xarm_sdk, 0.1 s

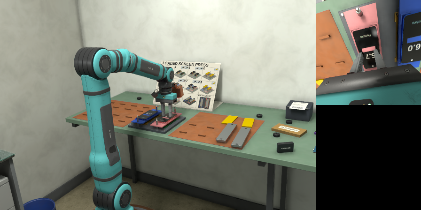R 548 -162 59, 0 0 -100, 33 94 0, 32. Base. Camera -1101 -532 683, 92 23 -32, 22 -97 -7
arm.set_servo_cartesian([548.5, -161.8, 59.4, -179.9, -0.2, 160.8])
arm.set_gripper_position(249)
base.move(0.0, 0.0, 0.0)

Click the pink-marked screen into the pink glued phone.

arm.set_servo_cartesian([555.0, -203.2, 78.3, -179.8, -0.3, 160.8])
arm.set_gripper_position(311)
base.move(-0.1, 0.0, 0.0)
